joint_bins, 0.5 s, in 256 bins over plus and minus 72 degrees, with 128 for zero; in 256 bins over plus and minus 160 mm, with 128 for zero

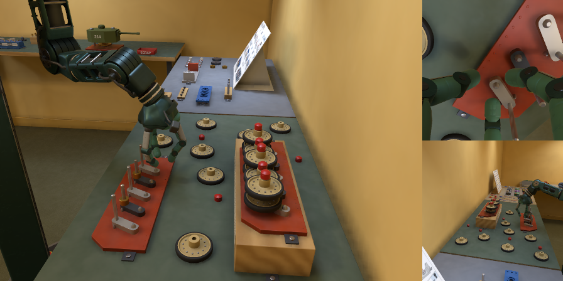R joints 69 -2 103 25 -70 140, 241 -304 79, 0 0 -100, -86 51 0, 32, tips 0 -24 153, 21 12 153, -21 12 153. Torso joints 801. Base. Camera -33 -985 500, 47 76 -46, 86 -52 2

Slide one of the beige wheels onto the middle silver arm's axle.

97 140 114 117 137 146 56 128 128 128 128 128 128 128 128 128 128 128 128 128
